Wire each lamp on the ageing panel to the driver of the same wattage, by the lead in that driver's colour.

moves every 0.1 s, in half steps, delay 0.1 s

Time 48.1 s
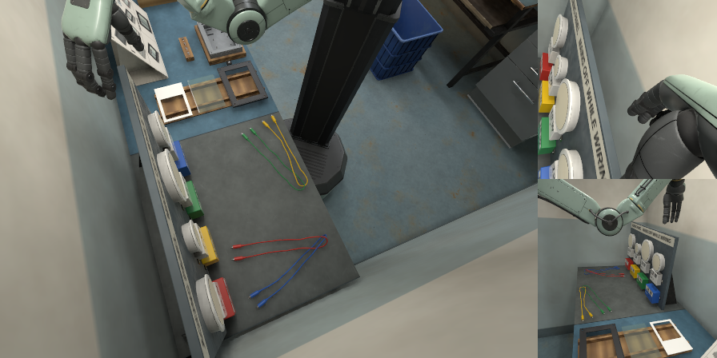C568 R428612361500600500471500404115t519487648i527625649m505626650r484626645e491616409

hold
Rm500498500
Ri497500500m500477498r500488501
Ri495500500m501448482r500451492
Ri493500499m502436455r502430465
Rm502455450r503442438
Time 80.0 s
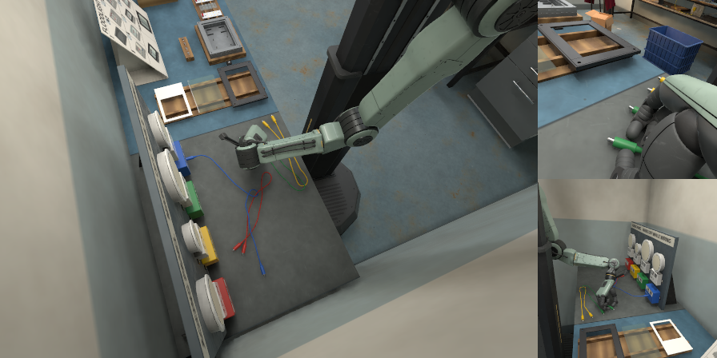C568 R490735389465590525559501581005t523538629i524573630m508552589r487549579e577664363

Rt499502500i500495500
Rt499502500i500495500
Rt500504500i501495500
Rt499500500i500499500
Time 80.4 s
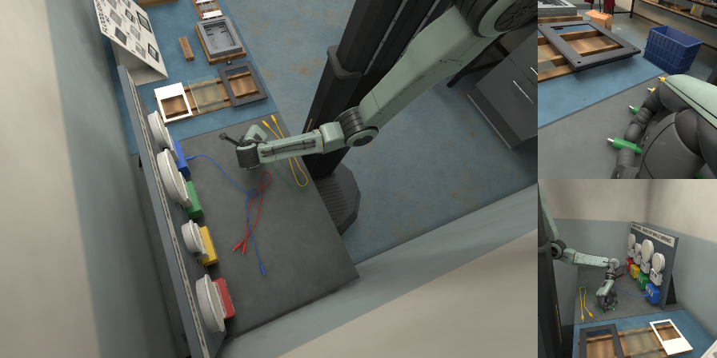C568 R490735389465590525559501581001t523540628i524567631m508552589r487549579e577664363

Rt500504498i501497497m500500498r500500499
Rt500508496i501493495m500500496r500500496
Rt501510495i502491494
Rt501507497i502493496m500500496r500500496
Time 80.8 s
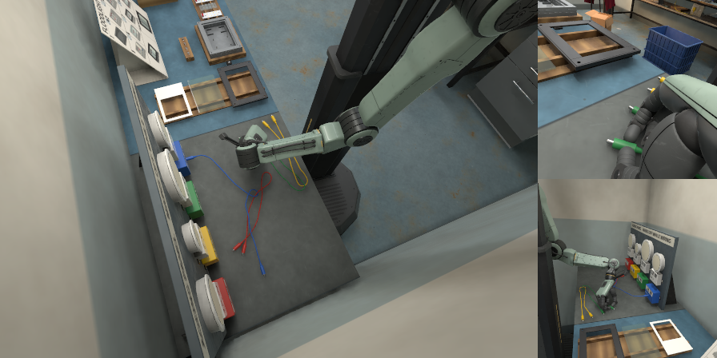C568 R490735389465590525559500581000t523541628i525566630m508552587r487549577e577664363

Rt501506498i501494497m500500496r500500497
R500498500t500504498i500496498m500500496r500500497
R500482497t500505498i500495498m500500496r500501497
R498462491500498500500m500500496r500501497
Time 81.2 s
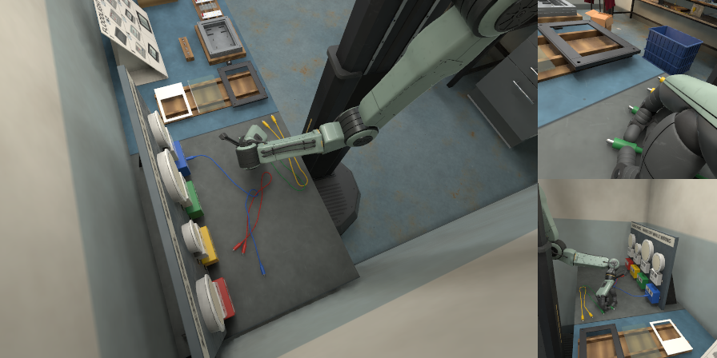C568 R490735389465590525559500581000t523541628i525566630m508552582r487549573e577664363

R495444475497488503500t501507498i501493497m500500496r500501497
R493438454493476504500t501509497i502491496m500501497r500501497
R489446429488466504500t501511496i502490495m500501498
R480460408485458507500t501513494i502488493m500501498r500501498
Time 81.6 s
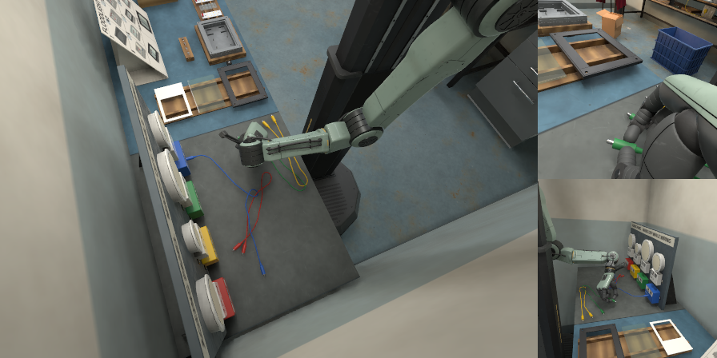C568 R488722381461590516548505588000t523542628i525566630m508553577r487550569e584665363

R474476398484454505500t502514493i502487492m500501499r500501499
R469490396483452504500t502516492i503485491
R462502397483452504500t502516491i503484490
R458510398481452502500t502518491i500483490
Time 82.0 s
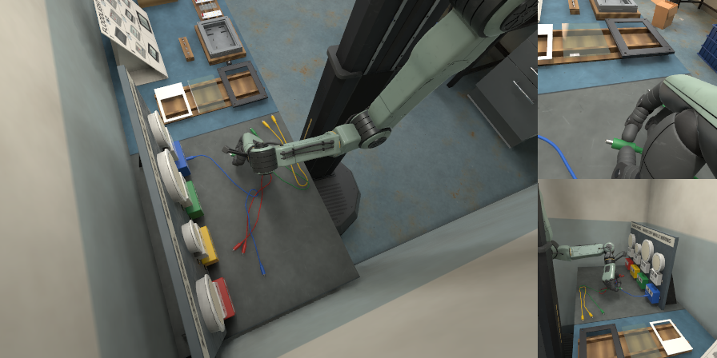C568 R482718357456590491515517597000t522542629i527566631m508554576r487551568e587666362

R449516400480452501500t503518491
R444522406482452500500
R441524421484458500500
R442524439486466499500
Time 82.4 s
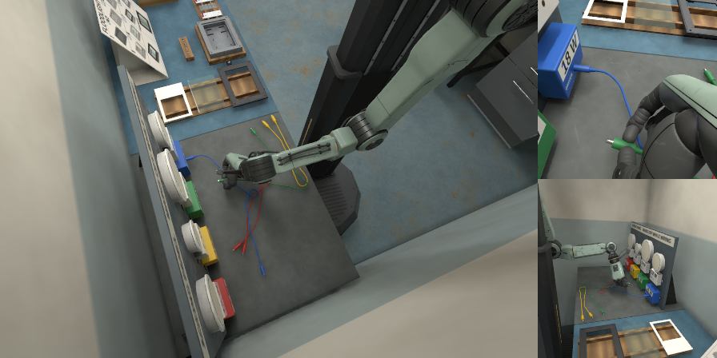C568 R471722335465587465480530593000t522542629i526566631m508554576r487552568e580664359

R449518459492480499500
R460512473
R477508488
hold
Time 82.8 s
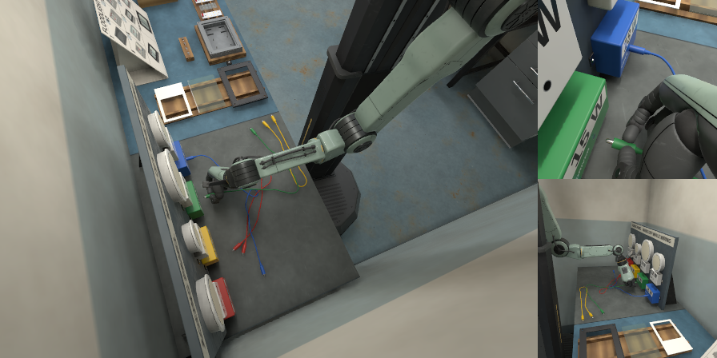C568 R462726326470585457470534589000t522542629i526566631m508554576r487552568e571662356

Rt503516491i502484490
Rt503512494i501488493m500500499r500501499
Rt502508496i500492495
R496498501
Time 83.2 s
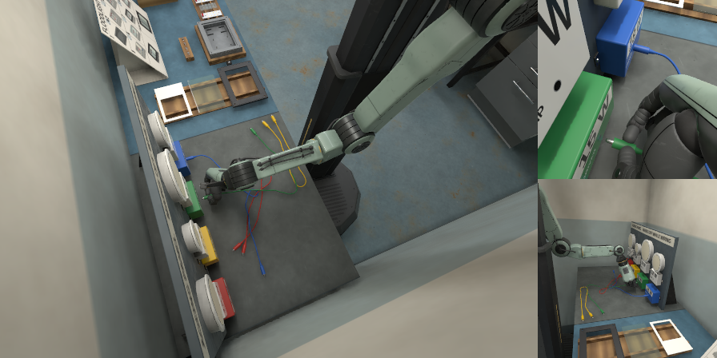C568 R461726326470585457470534589000t523542629i525566631m508554575r486552567e571662356

R493498501
R492498499m500500501
R493498498
R495496497
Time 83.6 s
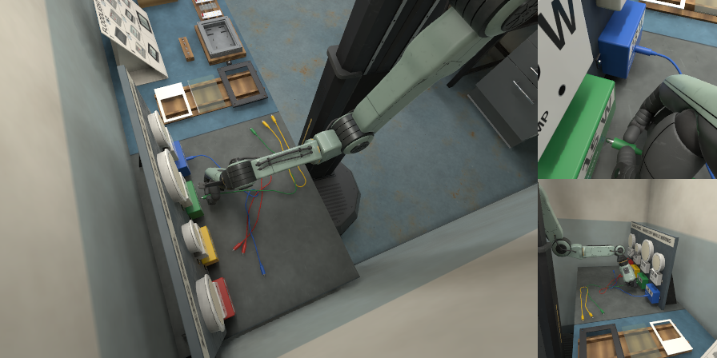C568 R460726326470585457470534589000t523542629i525566631m508554575r486552567e570661356

R497496497
R497496500
R497498500
R494500499
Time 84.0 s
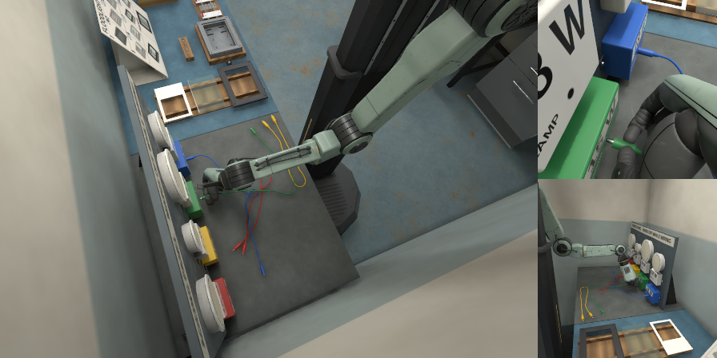C568 R459725325470585457470534589000t523542629i525566631m508554576r486552567e569661355

R493500498
Rt502510495i502491495r500499501
Rt503511495i502489494
Rt503513494i503488493
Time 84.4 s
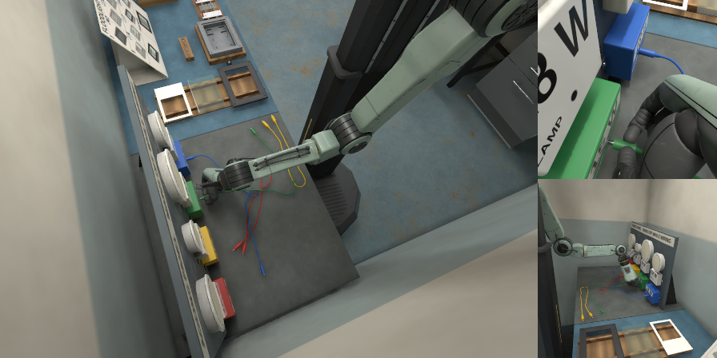C568 R459725325470585457470534589000t522542629i525566631m508554576r487552567e569661355

Rt503515493i503486492
Rt503517491i502483490
R495498494t503518490i501482488
R495500494
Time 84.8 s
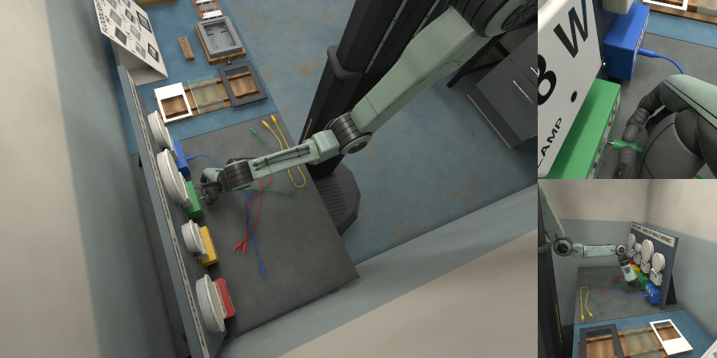C568 R459725325470585457470534589000t522542629i526566632m508554576r487552568e568661355

R491498495
R491498495
hold
R492498496
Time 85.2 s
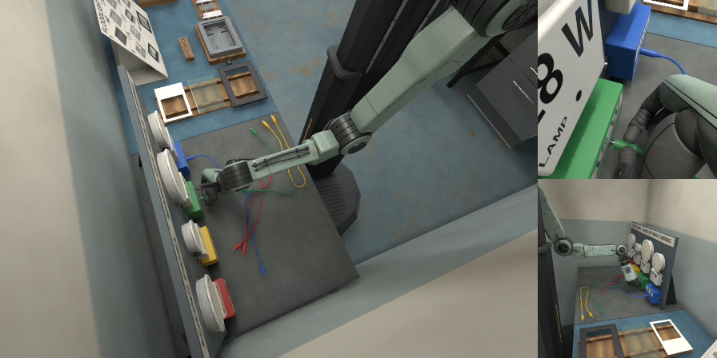C568 R458725325470585457470534589000t522543629i525566632m508554576r487552568e568660355

hold
hold
R489498496
R486498496
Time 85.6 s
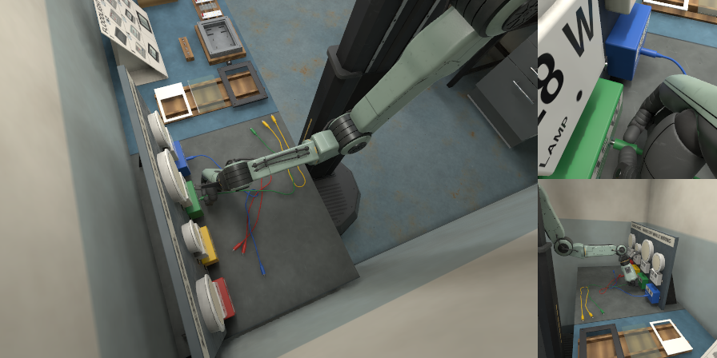C568 R458725325470585457470534589000t521542629i525566632m508554576r487552568e568660355

R485498494
R484498493
Rt506517491i504483489
hold
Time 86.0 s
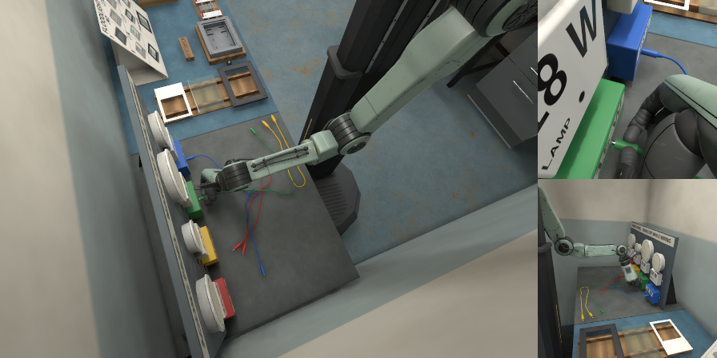C568 R458725325470585457470534589000t521543628i525566632m508554576r487552568e567660354

R485498494
R489498496
hold
hold
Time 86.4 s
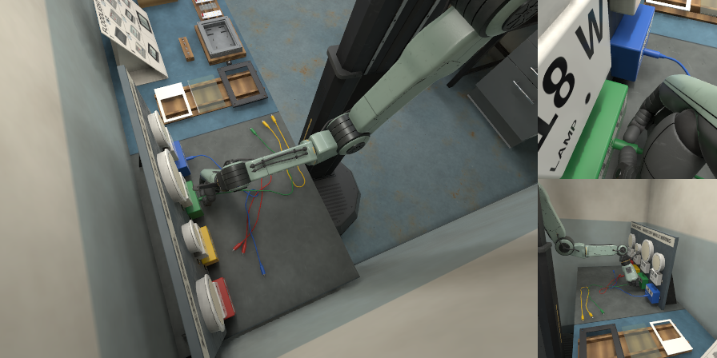C568 R457725324470585457470534589000t521542629i525566631m508554576r487552568e566660354

R498498501
R504500505
R505500503
hold
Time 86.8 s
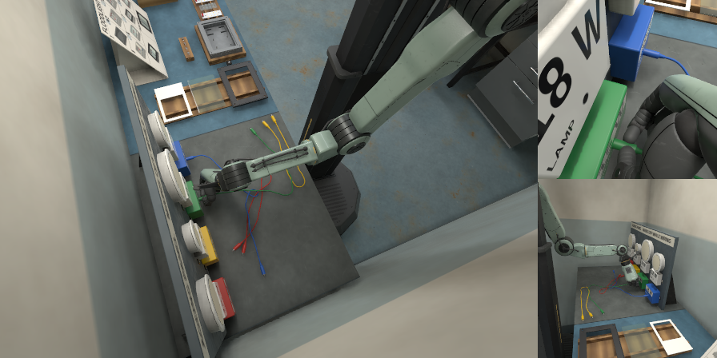C568 R457725324470585457469534589000t523542629i525566631m508554576r487552568e567660355

hold
hold
R501498502
hold
hold
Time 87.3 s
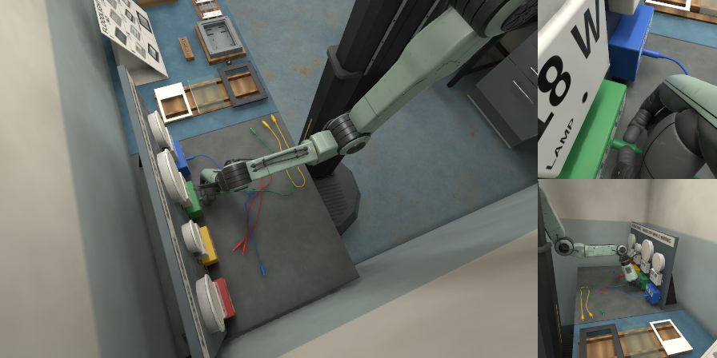C568 R457725324470585457469534589000t523542629i525566631m508554576r487552568e567660354

hold
R500500500
hold
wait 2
R501500502t503513494i503488493
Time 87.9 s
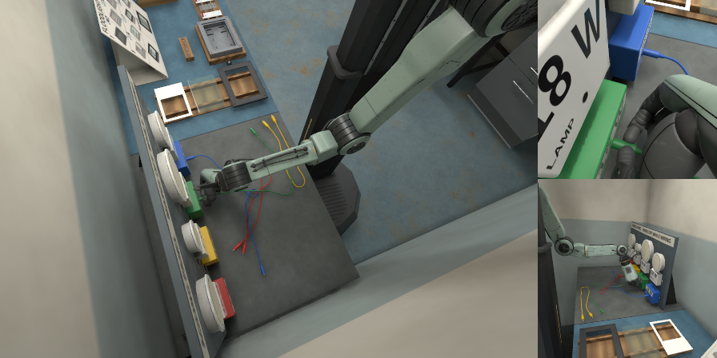C568 R457725324470585457469534589000t523542629i525566631m508554576r487552568e567660354

R503500503t501504498i501496498
R503498503498500501500t499500500i499500500
Rt499499500i496501499
R503502500500502503500t500499500
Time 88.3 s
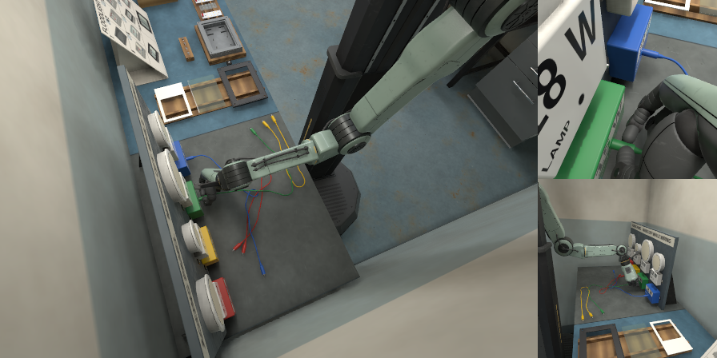C568 R457725325470585456469535589000t523541629i525567632m508554576r487552568e568660355

Rt500499499i499501499
R503500500498502504500t500496500i500503500
R503498500498502507500t500492500i499510499m500499504r500498504
R514486501t500491500i499511499m500498508r500499506
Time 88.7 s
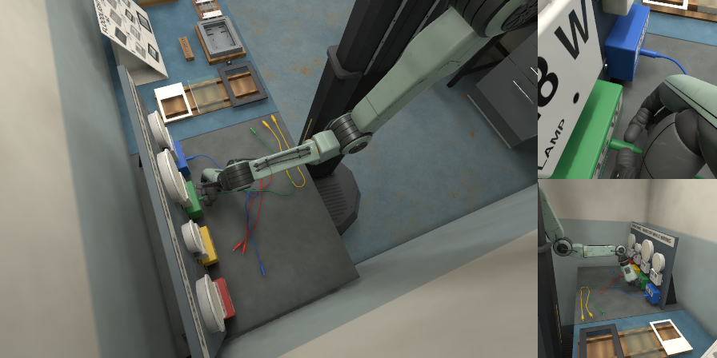C568 R458725325466583456470534589007t523537629i524571631m508554577r487551569e570661355

R528472503498498501500t499495500m500498509r500499506
R545462495503486500500t499500500i499503500m500500507r500499507
R557456482507470502500t499502500m499501506
R567456461509454505500r500499504
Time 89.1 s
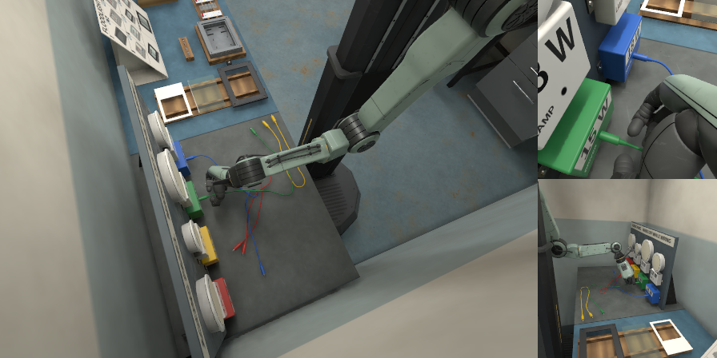C568 R467717323470584455459532586014t522533629i523579630m508552587r487549577e580664359

R571462445511442507500i500499500m500500502
R570470430511436507500m500500501
R568480422510436510500r500500501
R563490415509436511500
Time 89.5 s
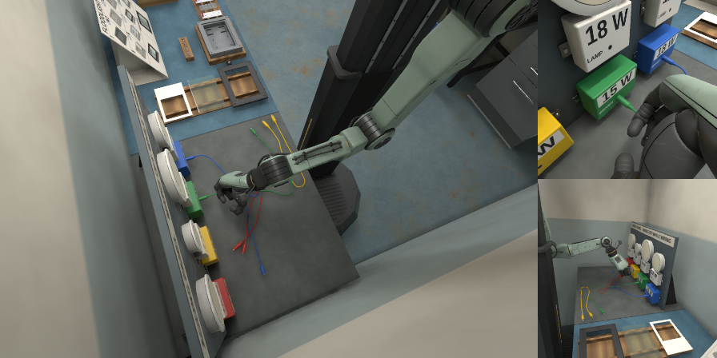C568 R483710309486587452423521561012t522534629i523579630m508553589r487549579e592666363

R561496414507436512500
R559504411504436512500
R555514409503436513500
R552528411500434513500
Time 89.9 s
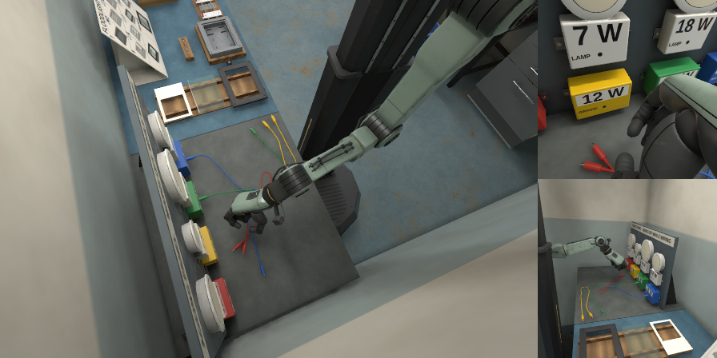C568 R497711290501589454402510518012t522534629i523579630m508553589r487549580e597667365

R547538415499436514500
R537548431497444513500
R527554447495456509500
R516552469497474505500
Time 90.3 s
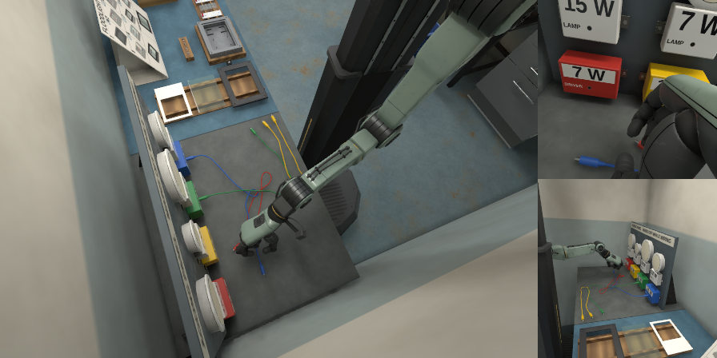C568 R506721274511589457403501476012t522534629i523579630m508553589r487549580e596667364

R507546487497490503500
R503528495
hold
R500500500500500500500
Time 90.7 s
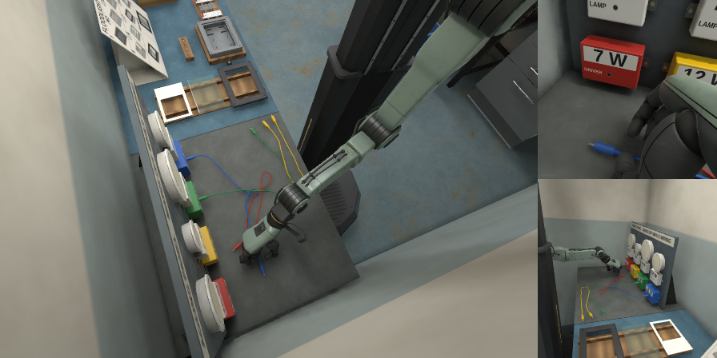C568 R508728273512589456404500472012t522534629i523579630m508553589r487549580e595666363

hold
R499502496t500501500i500498500
R503512482500498500500t500505500i500495500
R506520467500494500500i501495500
R505526468500494500500i501495500
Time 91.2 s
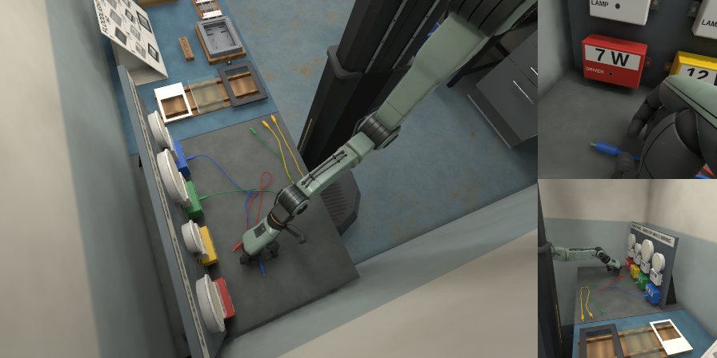C568 R508729270513589456404500471008t522536629i524575631m508553589r487549580e593666361

R504528479502496499500i501495500
R502520490t500501500i500495500
R502512499500498500500t500502500i500495500
R501506502t500503500i500495500
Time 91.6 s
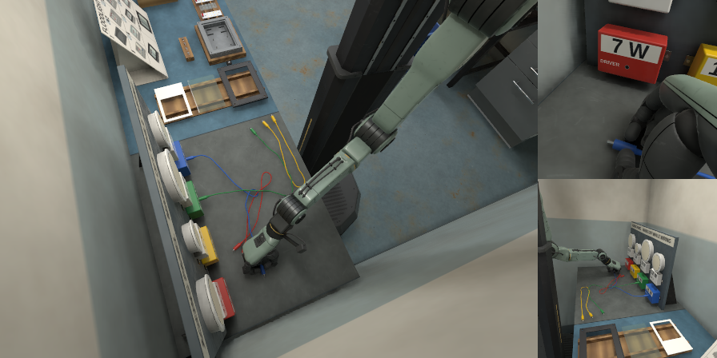C568 R509735266515589458405501468002t522539629i524570631m508553589r487549580e590666359

Rt500504500i501495500
Rt500501499i500498499
R500504500t500505497i501495496m500500498r500500498
Rt501509495i502491494m500500496r500500496
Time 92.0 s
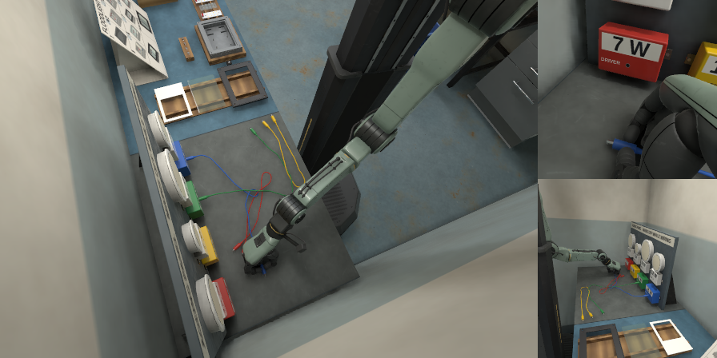C568 R509735266515589457405500467000t523540629i525567631m508553589r487549580e590666359

Rt501510495
Rt501511495i502490495m500500496r500500496
Rt500507497i501493497m500500496r500500497
Rt500504499i500496499m500500496r500500497
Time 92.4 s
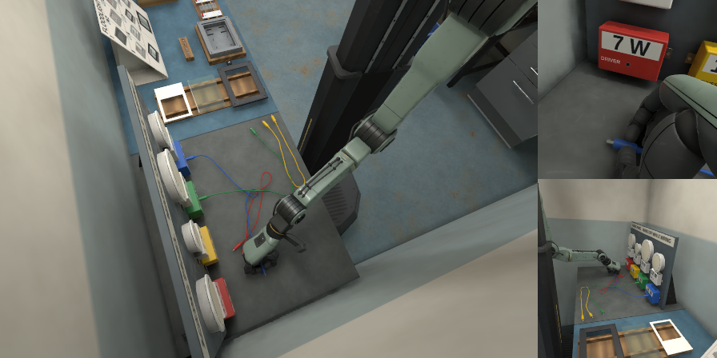C568 R509735266515589457405500467000t523541628i525566630m508553584r487549575e590666359

Rt500506498i500495498m500500496r500501497
R500498500t500508497i501493496m500500496r500501497
R500482503t501512494i502488493r500501497
R498458507500502500500m500501497r500501497
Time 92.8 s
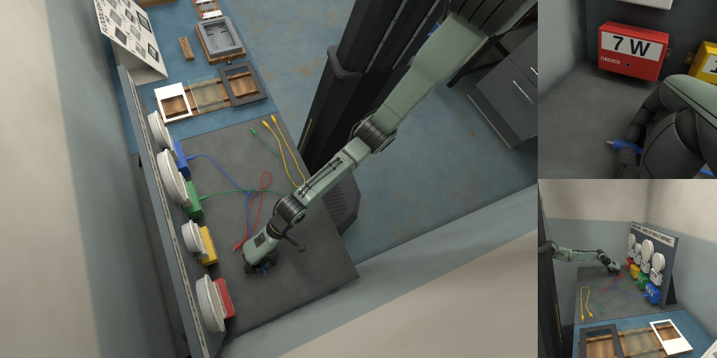C568 R509735266515589458405501467000t522542628i525566630m508553579r487550571e591666359

R491436518500512497500t501508497i501492496m500501497r500501497
R485426533501524494500r500501498
R476424550501540492500t501510496i502491495r500501499
R469428566503554487500t502513494i503488493
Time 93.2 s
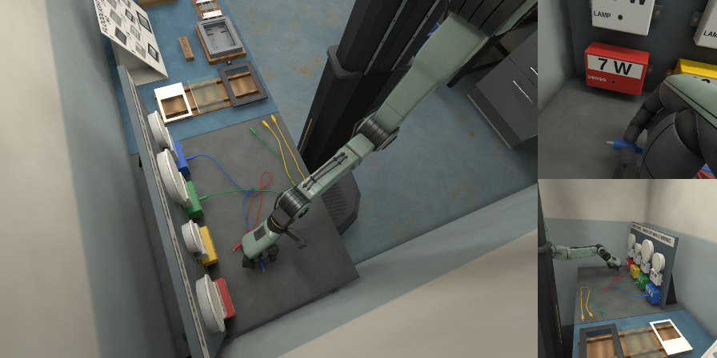C568 R506720272511589456402503481000t522542629i525566631m508554576r487551568e595666363

R460436581501560486500t502514493i503487492
R452444590501564486500t502516491i501485490
R446456595499566486500t503517491i500484490
R443462598496566485500i503484490
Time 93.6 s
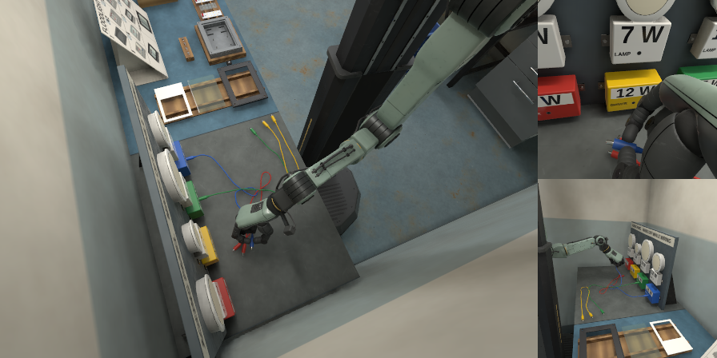C568 R496706290499588453405514527000t522542628i525566631m508554576r487551567e595666363

R439470599496566485500
R433474596496566488500
R427480591494566489500
R422486584491566489500
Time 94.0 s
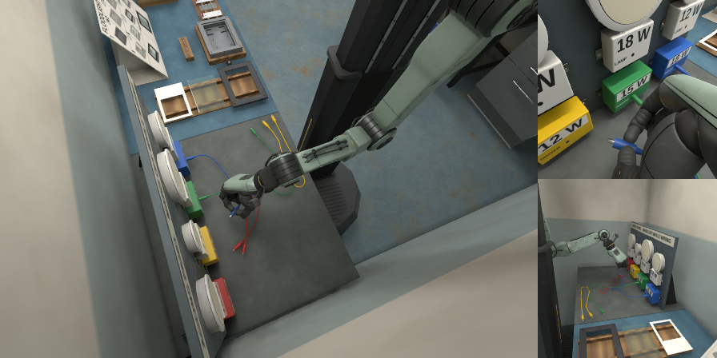C568 R482700311484586452431525568000t522542628i525566631m508554576r487551567e586665360

R419492568491560492500
R421496549493552495500
R431498526496534498500
R445500506499514498500
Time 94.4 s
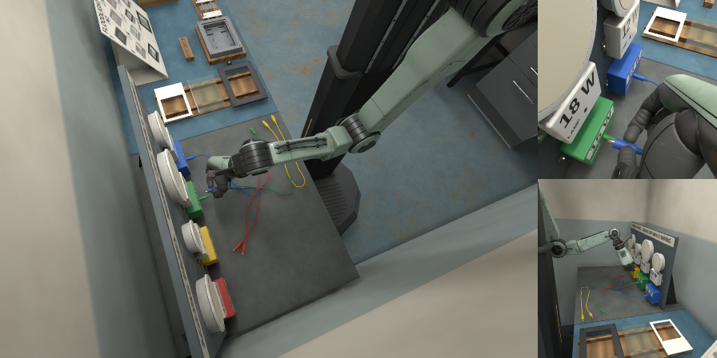C568 R464698325469584456466534588000t522542628i525566631m508554576r487551567e571662356

R469500497500504500500
R489498499
Rt502515492i503485491
Rt502511494i502489493m500501499r500501499
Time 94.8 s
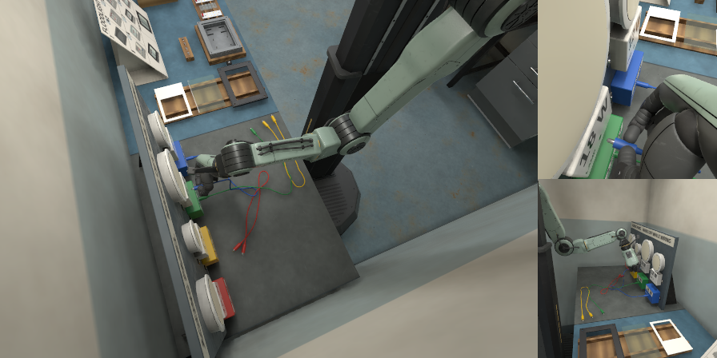C568 R458699325468584456469534589000t522542628i525566631m508554576r487551567e567660354

Rt501507497i501493496
R496498498
R491498495
R491498495m500499501r500500501
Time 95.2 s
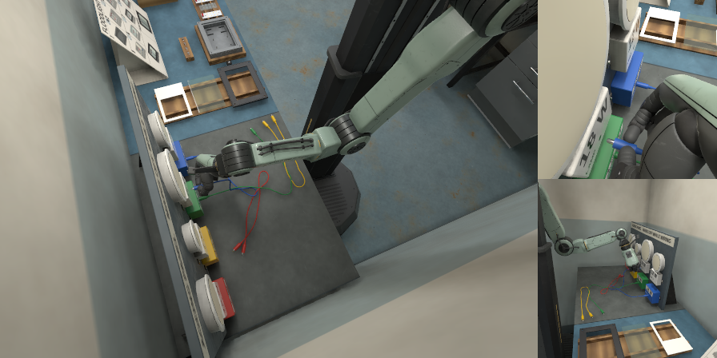C568 R457698324468584456469534589000t522542628i525566631m508555575r487552566e566660354

R492498496
R496498498
R499496498
R499494498
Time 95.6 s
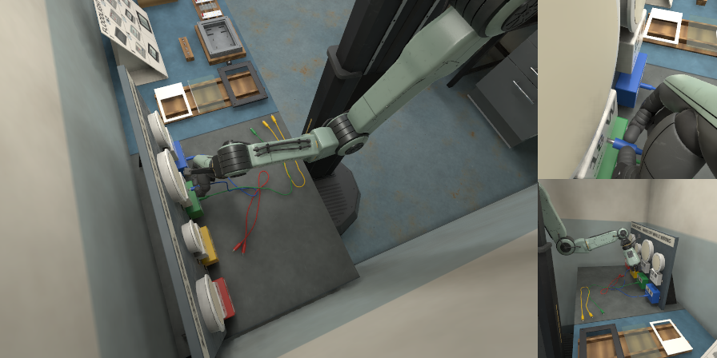C568 R456698324468584457469534589000t522542628i525566631m508554576r486552567e565659353

R497496500
R494498499i502492495
R493500498t502509495i502490494
R493500498t502511494i502488493
